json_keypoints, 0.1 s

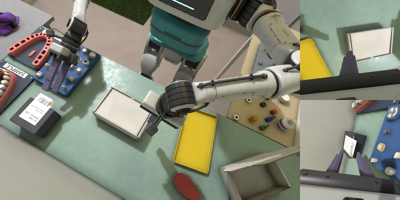R 601 -300 928, 90 7 -43, -43 -7 -90, 46. L 519 105 954, 0 -18 -98, 2 -98 18, 0. Camera 705 143 1541, -39 -13 -91, -49 87 9
{"right": {"points": [493.2, -309.0, 980.1, 615.2, -298.2, 957.9, 587.1, -302.8, 898.7]}, "left": {"points": [518.3, 126.7, 1071.7, 519.0, 95.6, 955.4, 518.5, 115.3, 951.8]}}

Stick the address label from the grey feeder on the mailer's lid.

{"right": {"points": [497.7, -302.6, 985.0, 620.5, -295.0, 966.3, 593.9, -297.6, 906.3]}, "left": {"points": [518.2, 126.6, 1071.1, 518.7, 95.6, 954.8, 518.2, 115.2, 951.3]}}
